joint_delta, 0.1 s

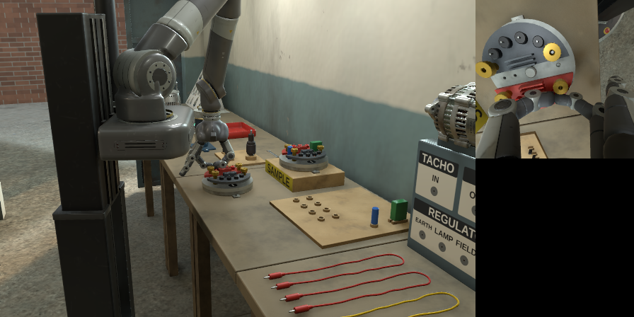R joints -42 45 31 124 -64 30 -70, 205 399 861, 1 0 -100, -100 -1 -1, 0, tips 0 -11 156, 30 105 172, 0 8 158, -30 96 176. Torso joints 845. Base. Camera 256 -1108 1353, 2 96 -29, 100 -3 -1

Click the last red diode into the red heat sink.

R488518486491489490513500t500505499i500503498m500490497r500501500 T499 B500500500
